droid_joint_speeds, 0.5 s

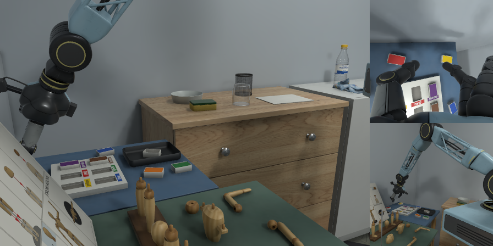R joints -7 54 -6 84 -25 10 96, 983 11 96, 55 -11 -83, 29 -90 32, 56, tips 0 -41 176, 30 125 157, 0 38 178, -30 125 157. Torso joints 481. Base. Camera 540 679 349, 9 -96 -28, -100 -9 -1

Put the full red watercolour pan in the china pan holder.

[0.00, 0.02, 0.08, -0.07, 0.52, 0.18, -0.22, 0.63, 0.000, 0.000, 0.000, 0.000, 0.000, 0.000, 0.000, 0.000, 0.000, 0.000, 0.000, 0.000, 0.000, 0.000, 0.000, 0.000]
